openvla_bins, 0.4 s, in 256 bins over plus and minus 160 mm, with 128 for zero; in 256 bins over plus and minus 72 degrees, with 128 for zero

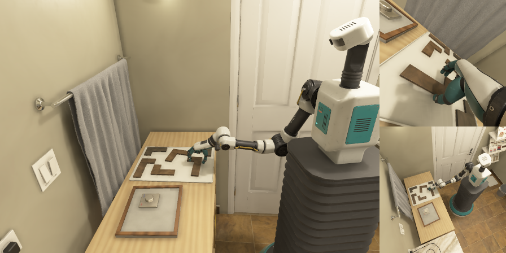R 41 193 1431, -19 85 49, -97 -24 5, 63, tips 15 8 125, 24 86 125, 6 86 126, -10 40 66, -22 39 60. Base. Camera 861, -6 -89 -45

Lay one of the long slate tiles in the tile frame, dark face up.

127 139 133 124 138 109 167 128 128 128 128 128 128 128 128 128 128 128 128 128 128 128 128 128 128
